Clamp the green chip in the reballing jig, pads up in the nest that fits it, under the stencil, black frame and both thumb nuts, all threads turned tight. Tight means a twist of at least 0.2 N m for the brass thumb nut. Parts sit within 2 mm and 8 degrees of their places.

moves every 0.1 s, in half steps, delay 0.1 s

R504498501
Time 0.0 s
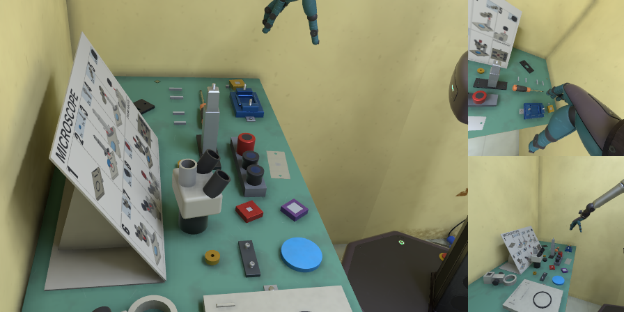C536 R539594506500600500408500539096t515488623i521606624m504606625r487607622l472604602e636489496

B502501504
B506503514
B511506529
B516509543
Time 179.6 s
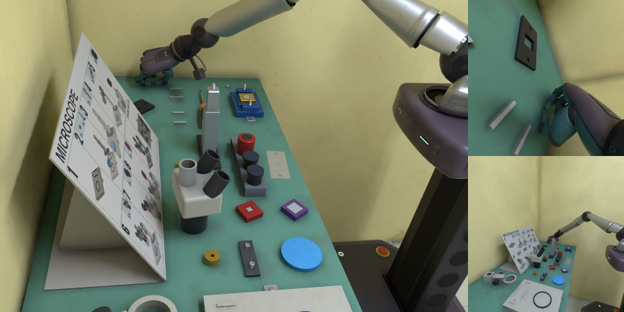C536 R453658549479588543406495465002t518534606i519558608m506545563r490543556l478542551e559562522

R504506498501502498500
hold
hold
R503506497500500500500
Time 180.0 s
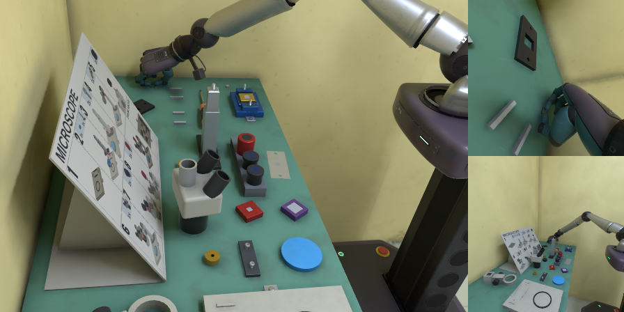C536 R453658549480588543406495466002t518534606i519558608m506545563r490543556l478542551e559562521

hold
hold
hold
hold
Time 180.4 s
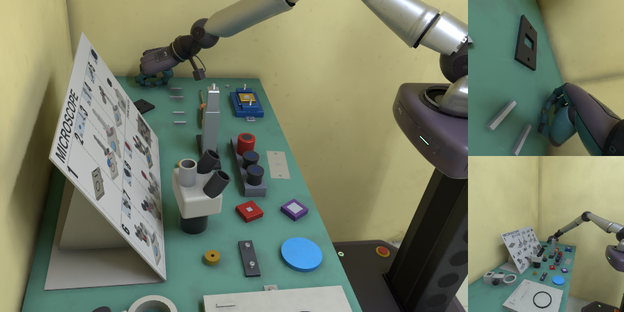C536 R453658549480588543406495466002t518534606i519558608m506545563r490543556l478542551e559562521

hold
Rt501505498
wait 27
Rt500505498i501495497
hold
hold
hold
R503504497
hold
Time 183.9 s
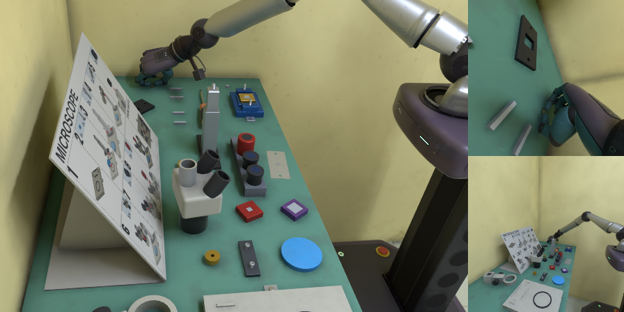C536 R453658549480588543406495466002t518534606i519558608m506545563r490543556l478542551e559562521

hold
hold
hold
hold
hold
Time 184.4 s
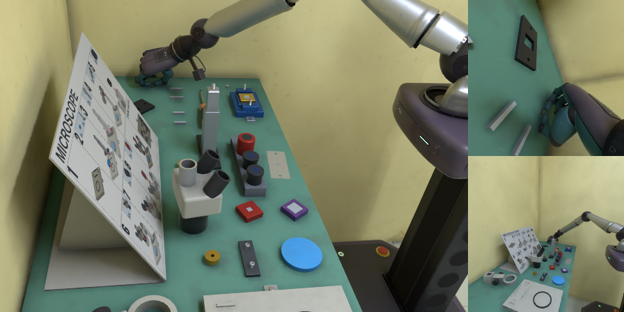C536 R453658549480588543406495466002t518534606i519558608m506545563r490543556l478542551e559562521

hold
hold
R503504497500502500500
hold
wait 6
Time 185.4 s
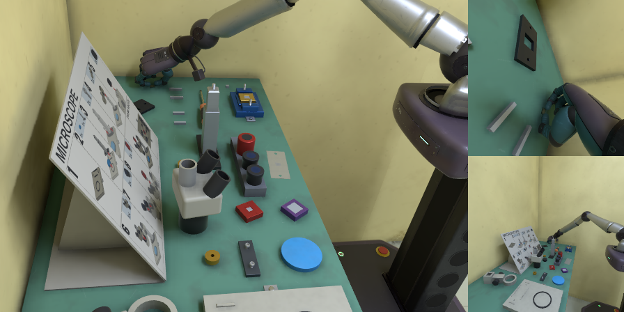C536 R453658549480588544406495467002t517534606i519558607m506545563r490543556l478542551e559562521

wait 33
R503504497
hold
hold
hold
hold
hold
hold
hold
hold
hold
hold
hold
hold
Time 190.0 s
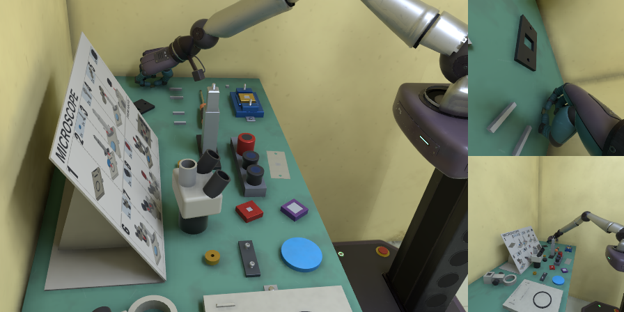C536 R453658549480588544406495467002t517534606i519558607m506545563r490543556l478542551e558562520

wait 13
R503504497
hold
hold
hold
hold
hold
hold
hold
R503504497498502499500
hold
hold
hold
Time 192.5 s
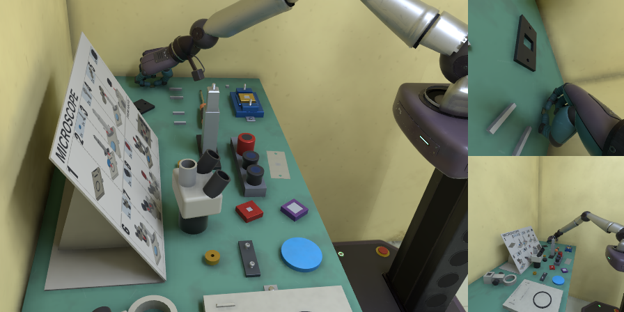C536 R453658549481588543406495467002t517534606i519558607m506545563r490543556l478542551e558562520

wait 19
R504504495
hold
hold
hold
Rt502506498i500495499
hold
hold
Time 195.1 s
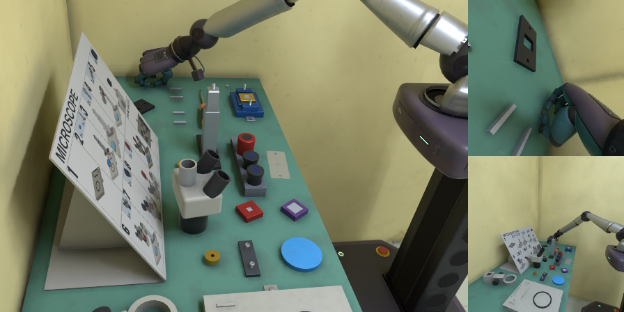C536 R453658549481588543406495467002t517534606i518557608m506545563r490543556l478542551e558561520

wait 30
R503506497
hold
R503506497500502500500
hold
hold
hold
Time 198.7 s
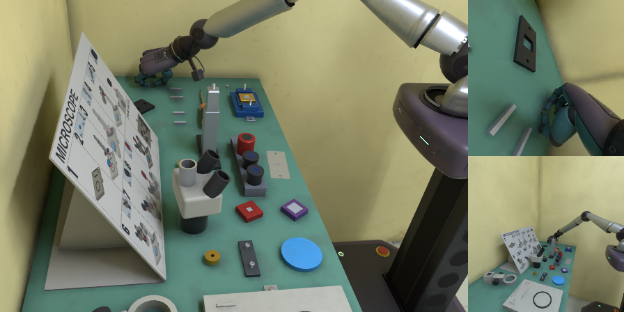C536 R453658549481588543405495468002t517534606i518557608m506545563r490543556l478542551e558561519

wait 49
R501506496
hold
hold
hold
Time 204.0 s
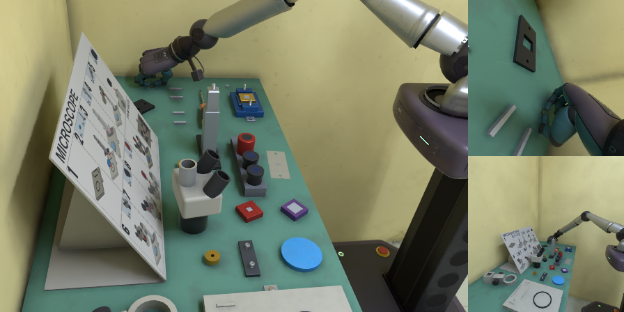C536 R453658549481588544405495468002t517534606i518557608m506545563r490543556l478542551e558561519

hold
hold
hold
hold
hold
hold
hold
hold
hold
R504506495
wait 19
R504506495500502500500
hold
hold
hold
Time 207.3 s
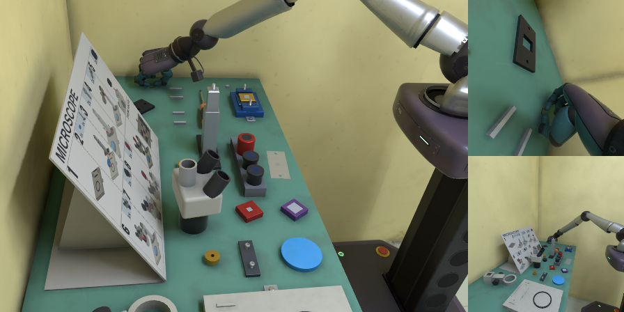C536 R453658549481588544405494469002t517534606i518557608m506545563r490543556l478542551e558561519

hold
hold
hold
hold
hold
hold
hold
hold
hold
hold
hold
hold
hold
hold
hold
hold
hold
hold
hold
R502506494
hold
hold
R503506497
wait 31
R503506497
hold
hold
hold
hold
hold
hold
R503506497500502497500
hold
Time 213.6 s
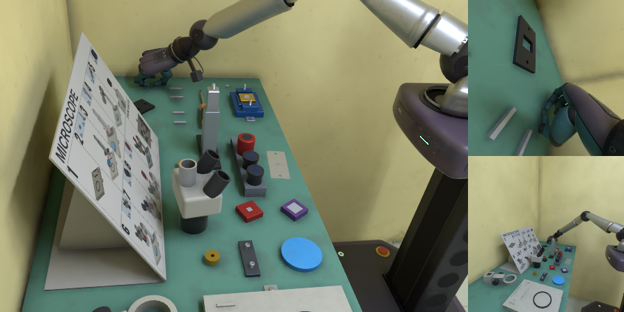C536 R453658548481588544405495469002t517534606i518557608m506545563r490543556l478542551e557561518

hold
R504506495500500500500
hold
hold
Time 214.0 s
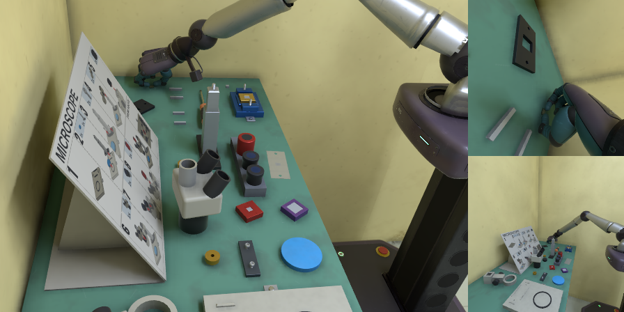C536 R453658548482588544405495470002t517534606i518557608m506545563r490543556l478542551e557561517

hold
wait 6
Rt503506497i501496498
hold
hold
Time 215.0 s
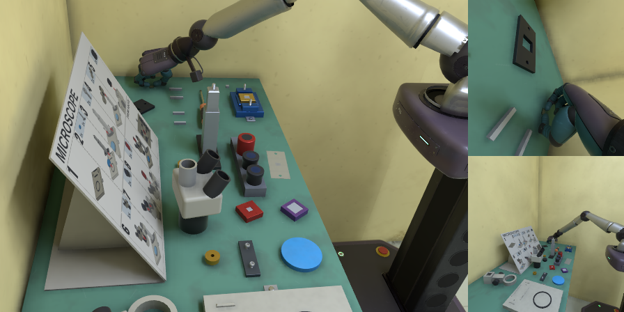C536 R453658548481588544405495470002t517534606i518557608m506545563r490543556l478542551e557561517

hold
hold
hold
hold
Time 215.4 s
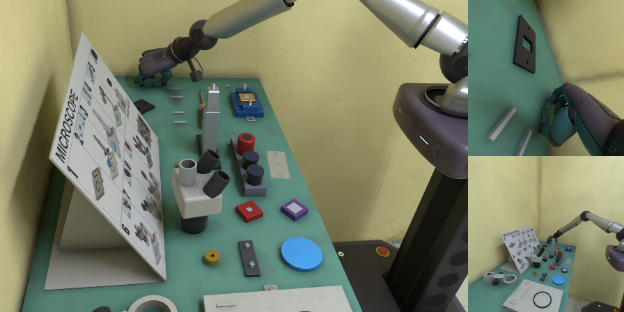C536 R453658548481588544405495470002t518534606i519558608m506545563r490543556l478542551e557561517

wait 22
Rt501505498
hold
hold
hold
R502506494
hold
hold
hold
hold
hold
hold
hold
hold
hold
hold
hold
R503506497500502500500
hold
hold
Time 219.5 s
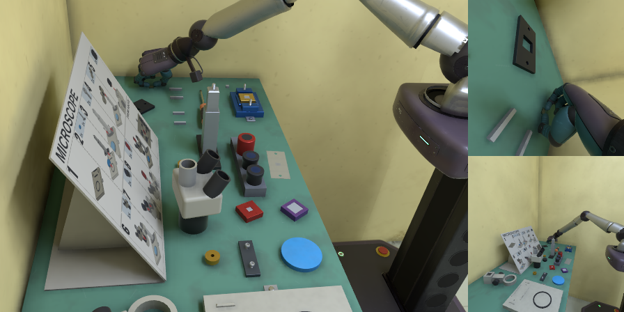C536 R453658548481588544405495470002t518534606i519557608m506545563r490543556l478542551e557561517

hold
hold
Rt501505498i501495497
hold
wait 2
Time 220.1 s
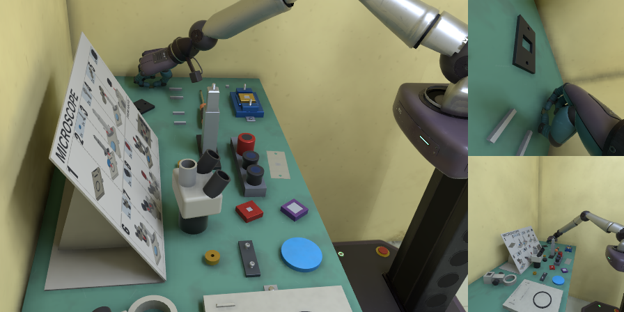C536 R453658548481588544405495471002t518534606i519558608m506545563r490543556l478542551e557561517

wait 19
R504504495
hold
hold
hold
R503504497
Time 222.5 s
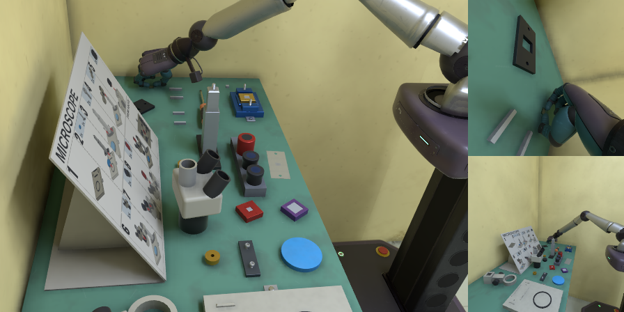C536 R453658548481588544405495470002t518534606i519558608m506545563r490543556l478542551e557561517

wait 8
Rt500505498
hold
hold
R503504497
hold
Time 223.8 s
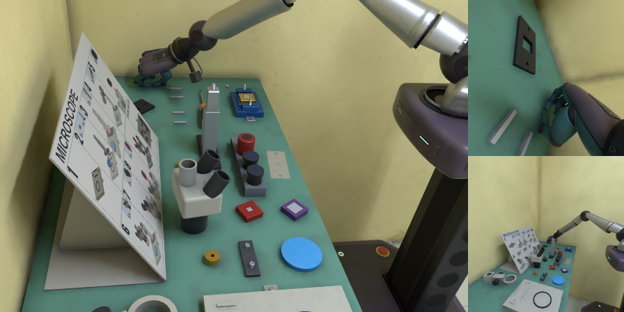C536 R453658548481588544405495470002t517534606i519557608m506545563r490543556l478542551e557561516

hold
hold
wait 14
R503504497498502499500
hold
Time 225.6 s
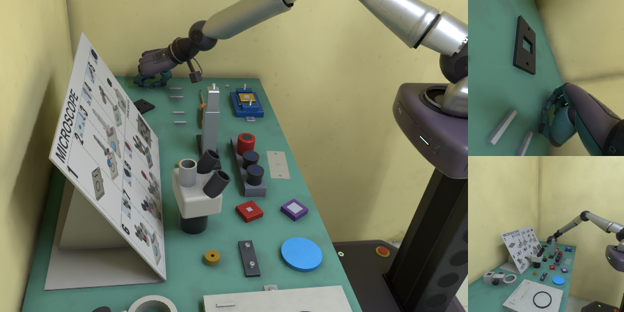C536 R453658548482588544405495471002t517534606i519557608m506545563r490543556l478542551e557561516

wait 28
R503504497
hold
hold
hold
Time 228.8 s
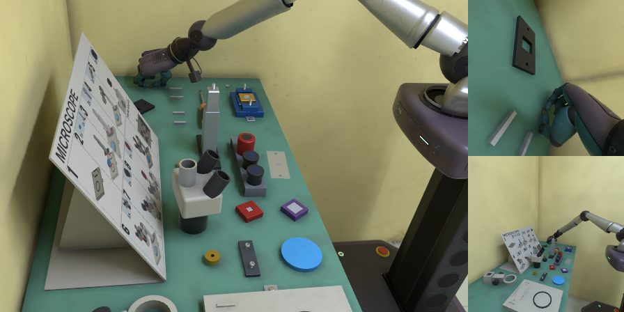C536 R453658547482588544404495471002t517534606i519557608m506545563r490543556l478542551e556561516

hold
hold
hold
hold
Rt502505498
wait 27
R503504497500502500500t503506497i501496498
hold
hold
hold
hold
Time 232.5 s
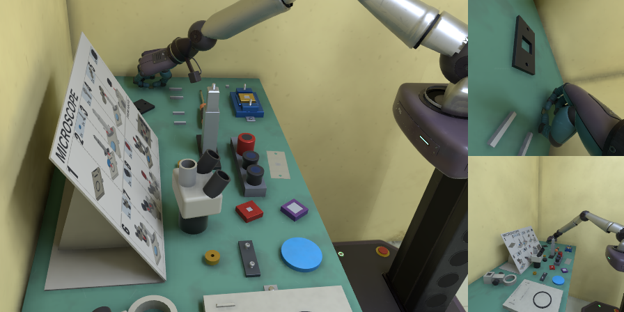C536 R453658547482588544404495472002t518534606i519558608m506545563r490543556l478542551e556560515

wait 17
R504504495
hold
hold
R503504497
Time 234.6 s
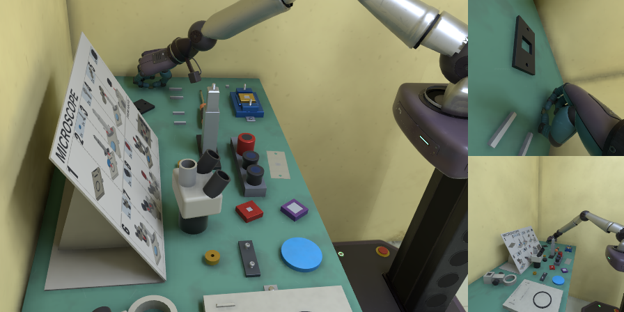C536 R453658547482588544404495472002t518534606i519558608m506545563r490543556l478542551e556560515

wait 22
R501504496
hold
hold
hold
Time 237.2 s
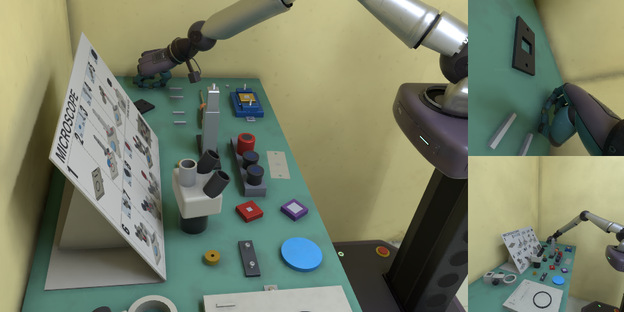C536 R453658547482588544404495472002t518534606i519558608m506545563r490543556l478542551e556560515

hold
hold
hold
hold
Rt501505498
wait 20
R503504497500502500500
hold
hold
hold
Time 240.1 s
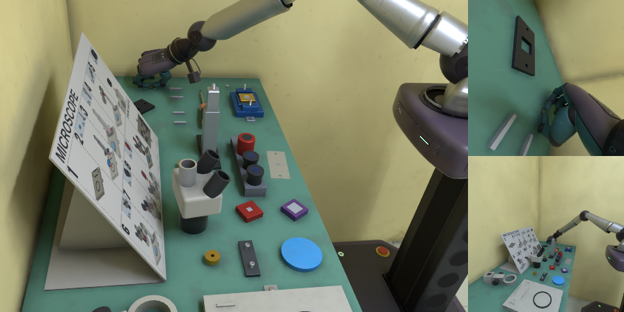C536 R453658547483588544404495473002t518534606i519558608m506545563r490543556l478542551e555560514

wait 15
Rt500505498i501494497
hold
hold
R503504497
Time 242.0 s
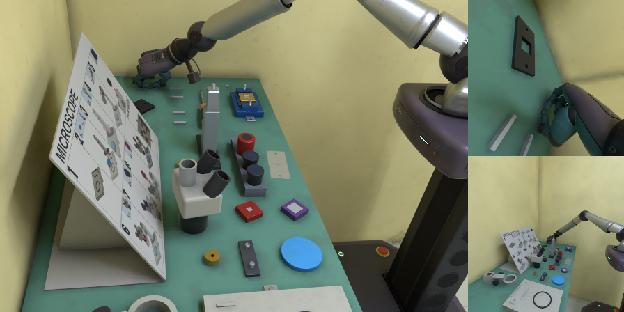C536 R453658547483588544404495473002t518534606i519558608m506545563r490543556l478542551e555560514

hold
hold
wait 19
R503504497
hold
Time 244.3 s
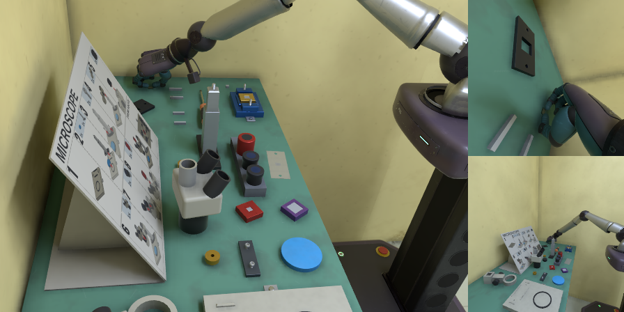C536 R453658547483588544404495473002t518534606i519558608m506545563r490543556l478542551e555560514

hold
hold
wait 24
R503504497501502498500
hold
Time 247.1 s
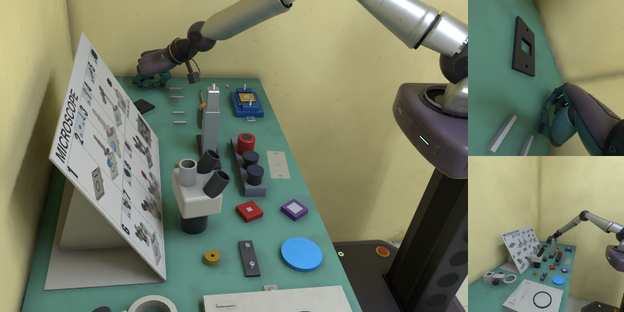C536 R452658547483588544404495473002t517534606i519558608m506545563r490543556l478542551e555560514

hold
hold
hold
hold
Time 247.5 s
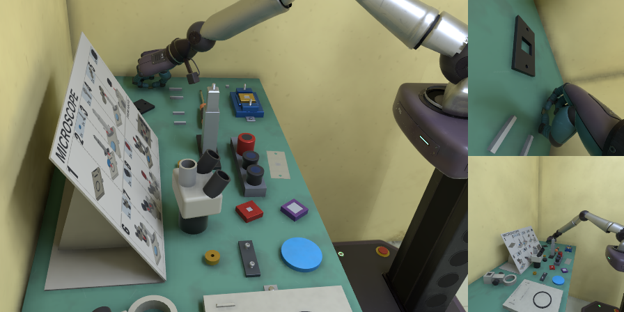C536 R452658547483588545404495474002t517534606i519558607m506545563r490543556l478542551e555560513

hold
hold
hold
hold
hold
hold
hold
hold
hold
Rt502505498i500495498
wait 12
R503504497
hold
hold
hold
hold
hold
hold
hold
hold
R504504495
hold
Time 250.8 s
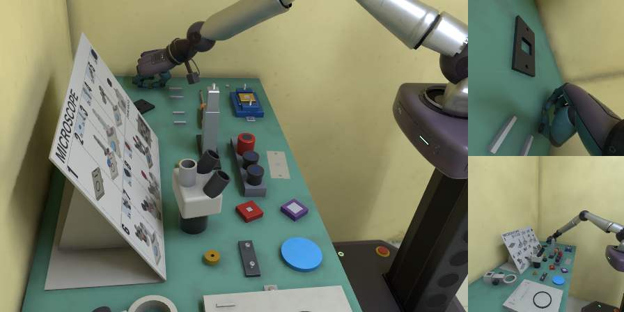C536 R452658547483588545404495474002t517534606i518557608m506545563r490543556l478542551e555560512

hold
hold
hold
hold
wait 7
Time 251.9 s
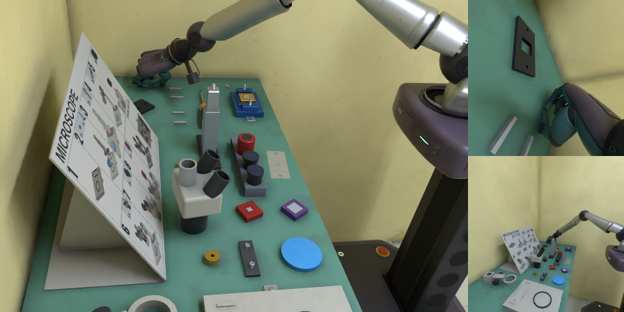C536 R452658547483588545404495474002t517534606i518557608m506545563r490543556l478542551e555560512

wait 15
R503504497498502499500
hold
hold
R503504497500500500500
hold
hold
hold
hold
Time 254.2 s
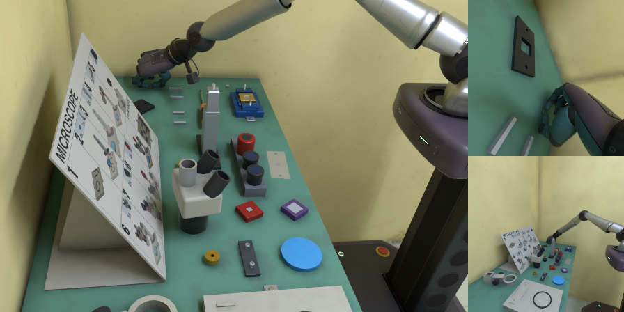C536 R452658546484588545404495474002t517534606i518557608m506545563r490543556l478542551e555560512

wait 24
R504504495
hold
hold
hold
R503504497
hold
hold
hold
hold
hold
hold
hold
hold
hold
hold
hold
hold
hold
hold
hold
R503504497500502500500
hold
hold
hold
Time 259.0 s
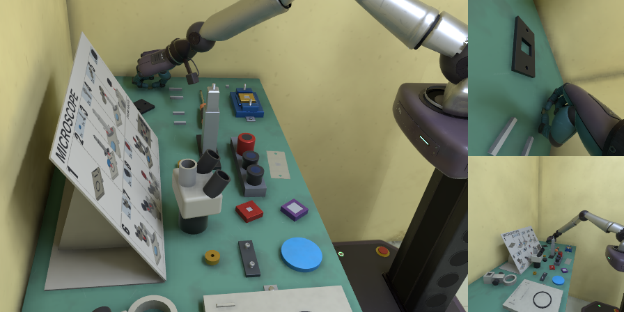C536 R452658546484588545403495475002t517534606i518557608m506545563r490543556l478542551e554560511

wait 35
R504504495
hold
hold
R503504497
hold
hold
hold
hold
hold
hold
hold
hold
hold
hold
hold
hold
hold
hold
R503504497498502499500
hold
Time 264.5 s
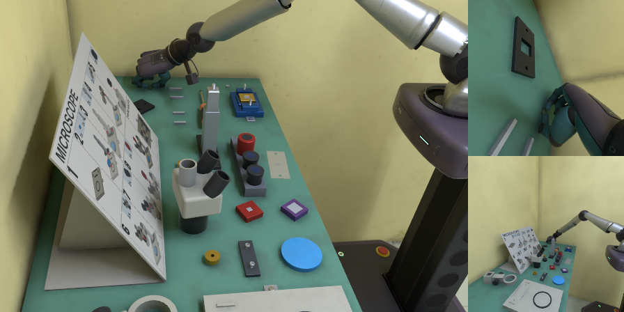C536 R452658546484588545403495475002t517534606i518557608m506545563r490543556l478542551e554560511

hold
R503504497500500500500
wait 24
Rt501505498i501495498
hold
hold
hold
hold
hold
hold
hold
hold
hold
hold
hold
hold
hold
hold
hold
hold
hold
hold
hold
hold
hold
hold
R503506497500502500500
hold
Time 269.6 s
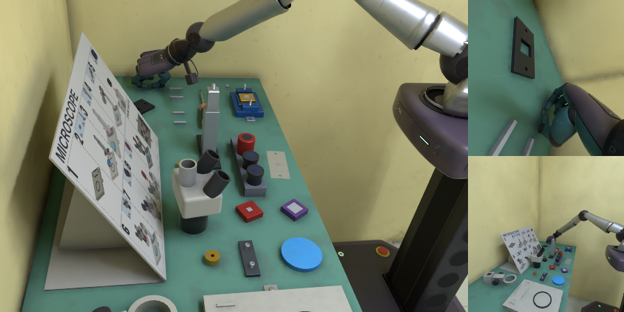C536 R452658546484588545403495475002t517534606i518557608m506545563r490543556l478542551e554560510

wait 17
R504504495
hold
hold
hold
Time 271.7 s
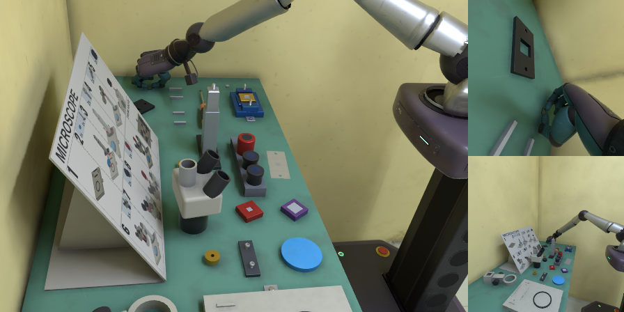C536 R452658546484588545403495476002t517534606i518557608m506545563r490543556l478542551e554560510

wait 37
R504506495
hold
hold
hold
hold
hold
hold
hold
hold
hold
hold
R503506497498502499500
hold
hold
hold
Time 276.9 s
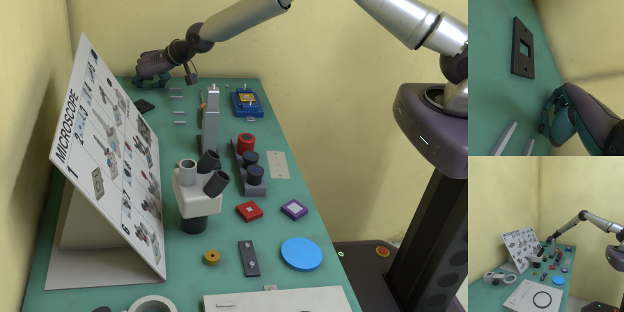C536 R452658546485588545403495477002t517534606i518557608m506545563r490543556l478542551e553560509

hold
hold
hold
R504506495
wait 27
R504506495
hold
hold
hold
hold
hold
hold
hold
R503506497
hold
hold
hold
hold
hold
hold
hold
hold
hold
hold
hold
hold
hold
hold
hold
hold
hold
hold
hold
hold
hold
hold
hold
hold
hold
hold
R504504495
hold
hold
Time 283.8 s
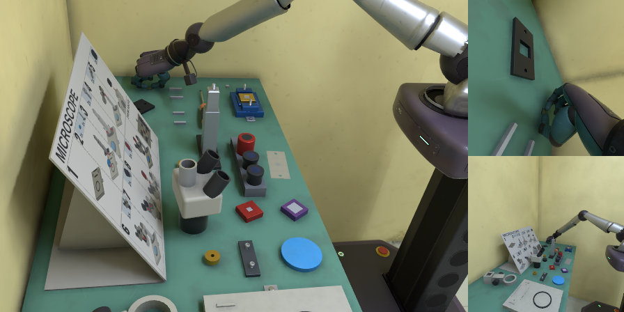C536 R452658545485588545403495477002t517534606i518557608m506545563r490543556l478542551e553560509

hold
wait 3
R504506498501502498500
hold
hold
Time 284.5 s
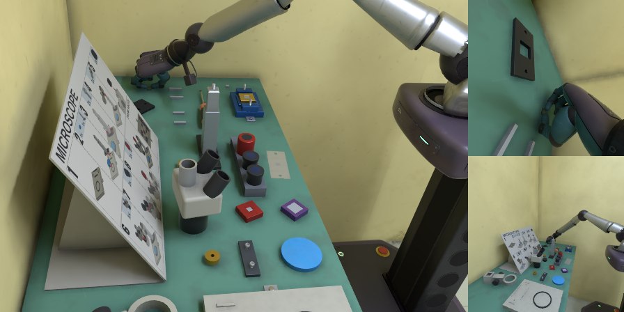C536 R452658545485588546403495478002t517534606i518557608m506545563r490543556l478542551e553560508

hold
hold
hold
hold
hold
hold
hold
hold
hold
hold
hold
hold
hold
hold
hold
hold
R503506497
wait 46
R503506497498502499500
hold
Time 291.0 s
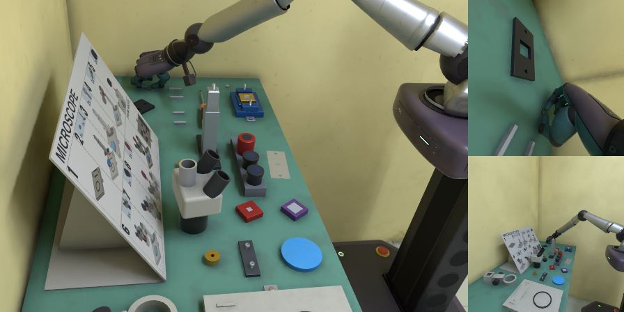C536 R452658545485588546403495478002t517534606i518557608m506545563r490543556l478542551e553560507

hold
R503504497500500500500
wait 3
Rt502506497i501496498
hold
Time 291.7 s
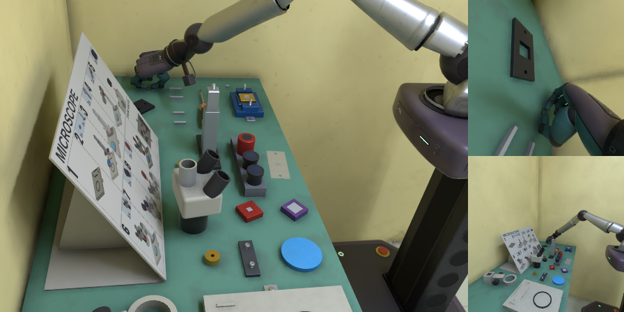C536 R452658545485588546402495478002t517534606i519557608m506545563r490543556l478542551e552560507

hold
hold
hold
hold
hold
hold
hold
hold
hold
hold
hold
hold
hold
hold
hold
hold
hold
R504506495
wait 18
R504506498500502500500
hold
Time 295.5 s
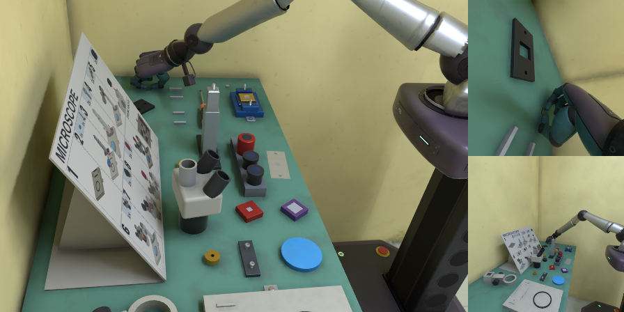C536 R452658545485588546402495478002t517534606i519557608m506545563r490543556l478542551e552560507

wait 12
R503504497
hold
hold
hold
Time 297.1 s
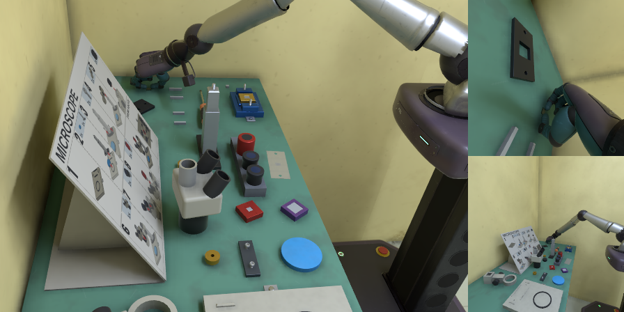C536 R452658545486588546402495479002t518534606i519557608m506545563r490543556l478542551e552560506

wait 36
R504506495
hold
hold
hold
hold
R504504498498502499500
hold
hold
hold
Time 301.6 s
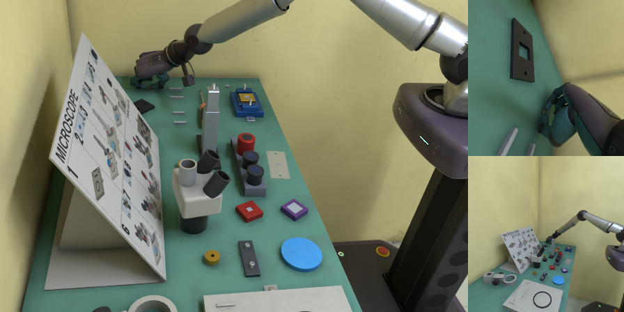C536 R452658544486588546402495480002t518534606i519558608m506545563r490543556l478542551e552560506

hold
hold
hold
hold
hold
hold
hold
hold
R504506495
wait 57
R504504495
hold
hold
hold
hold
R503506497
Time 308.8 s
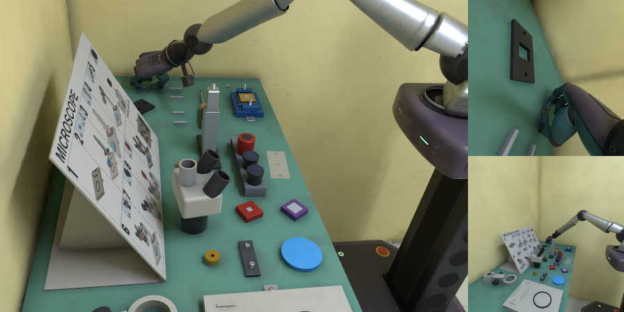C536 R452658544486588546402495480002t518534606i519558608m506545563r490543556l478542551e552560505

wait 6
R503504497501502498500
hold
hold
hold
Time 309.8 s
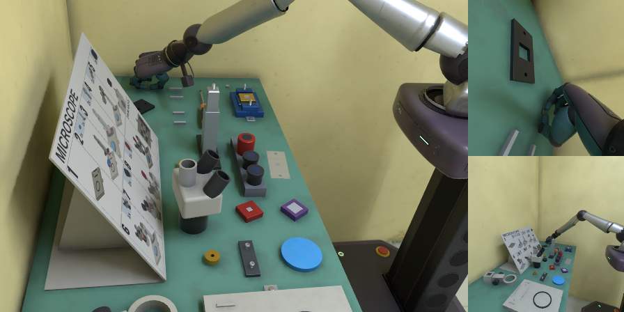C536 R452658544487588546402495481002t518534606i519558608m506545563r490543556l478542551e551560504

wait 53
R503506497498502499500
hold
hold
hold
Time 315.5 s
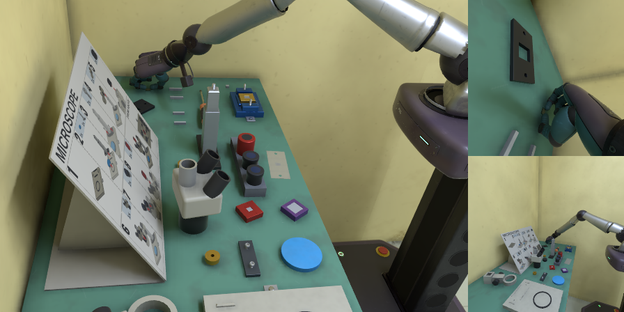C536 R452658544487588546402495481002t518534606i519558608m506545563r490543556l478542551e551560503

R503504497500500500500
hold
hold
hold
hold
Rt501505498i501495498
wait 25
R504506495
hold
hold
hold
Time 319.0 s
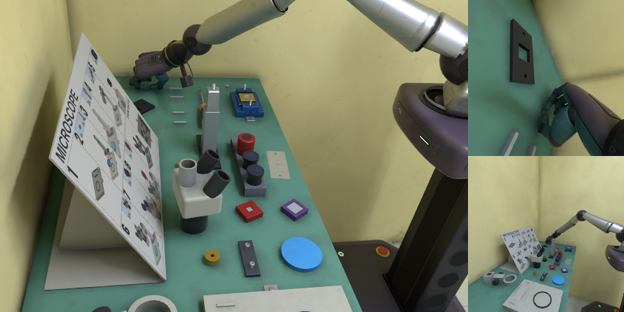C536 R451658544487588546402495481002t518534606i519557608m506545563r490543556l478542551e551560503

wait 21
R503506497498502499500
hold
hold
hold
hold
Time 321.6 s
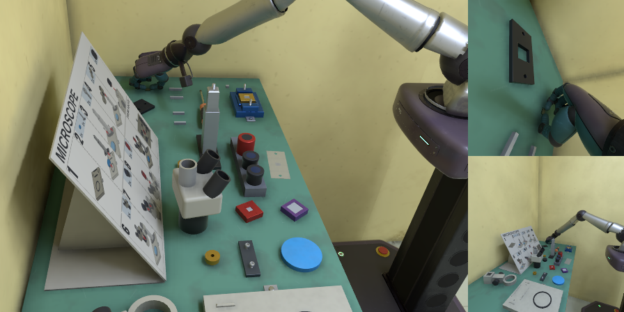C536 R451658544487588546402495482002t518534606i519557608m506545563r490543556l478542551e551560503

hold
hold
hold
hold
hold
hold
hold
hold
hold
hold
hold
R504506495
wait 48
R504506495500502500500
hold
hold
hold
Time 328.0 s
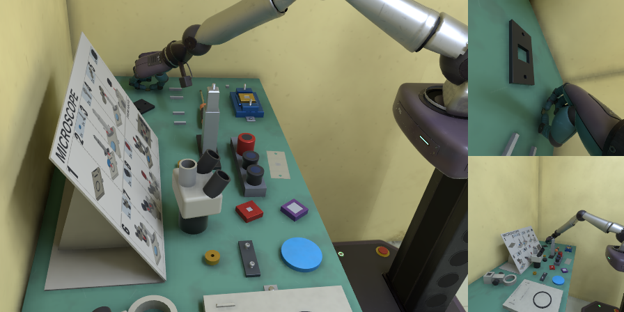C536 R451658543487588546402495483002t517534606i519557608m506545563r490543556l478542551e551560502

hold
hold
hold
hold
hold
hold
hold
hold
hold
hold
hold
hold
hold
hold
hold
hold
R503506497
hold
hold
hold
hold
hold
hold
hold
hold
hold
hold
hold
hold
hold
hold
hold
hold
hold
hold
hold
hold
hold
hold
hold
hold
R504506495
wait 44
R503506497501502498500
hold
